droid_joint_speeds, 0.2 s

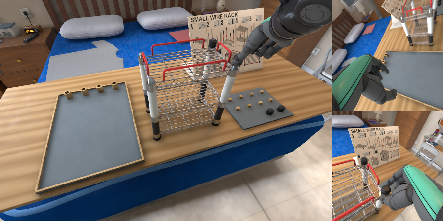R joints 101 55 -77 119 59 -85 102, 542 -144 475, 23 34 -91, 85 -52 2, 10, tips 16 30 125, 15 65 126, 7 44 68, -10 42 60, -21 40 54. L joints 12 67 41 108 94 -104 -10, 383 434 500, -5 -10 -99, -90 44 0, 27, tips 15 -18 124, 15 -76 125, 6 -44 74, -10 -40 66, -22 -39 60. Torso joints 233. Base. Head 6 39. Camera 145 9 683, 68 8 -73, 10 -100 -1

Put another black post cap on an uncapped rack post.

[-0.08, 0.00, -0.03, 0.02, -0.09, 0.05, 0.04, 1.00, 0.000, 0.000, 0.000, 0.000, 0.000, 0.000, 0.000, 0.000, 0.000, 0.000, 0.000, 0.000, 0.000, 0.000, 0.000, 0.00, 0.00, 0.00, -0.01, 0.00, 0.00, -0.01, 0.72, 0.000, 0.000, 0.000, 0.000, 0.000, 0.000, 0.000, 0.000, 0.000, 0.000, 0.000, 0.000, 0.000, 0.000, 0.000, 0.000, 0.000, 0.000, 0.00, 0.00, 0.00]
